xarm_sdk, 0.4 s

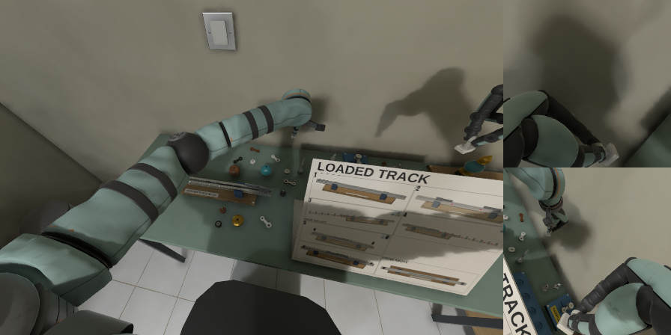R 431 -284 353, -1 -1 -100, 92 38 -1, 0, tips 14 33 104, 14 44 105, 5 37 52. L 680 -31 131, 10 0 -99, -99 8 -10, 0, tips 13 -34 105, 14 -45 105, 6 -37 54. Base. Head 11 41. Camera 165 15 539, 61 15 -78, 20 -98 -4
right.set_servo_cartesian([430.7, -284.2, 352.6, -179.6, 0.2, 112.4])
right.set_gripper_position(0)
right.move_thumb(13.6, 33.3, 104.4)
right.move_index(13.9, 43.9, 104.9)
right.move_middle(5.2, 37.4, 52.4)
left.set_servo_cartesian([679.9, -31.5, 130.8, -174.0, 0.5, -94.8])
left.set_gripper_position(0)
left.move_thumb(12.6, -34.3, 104.7)
left.move_index(13.8, -44.7, 105.4)
left.move_middle(5.6, -37.2, 53.7)
base.move(0.0, 0.0, 0.0)
head.move(11.4, 41.2)

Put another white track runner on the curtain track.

right.set_servo_cartesian([429.8, -281.6, 352.5, -179.6, -0.1, 112.6])
right.move_thumb(14.2, 40.5, 101.7)
right.move_index(15.0, 37.9, 103.1)
left.set_servo_cartesian([680.1, -31.9, 133.2, -174.0, 0.6, -94.8])
left.move_thumb(13.8, -42.3, 101.3)
left.move_index(15.5, -37.0, 102.2)
left.move_middle(5.5, -37.2, 54.3)
base.move(0.0, -0.1, 0.0)
head.move(11.3, 41.3)
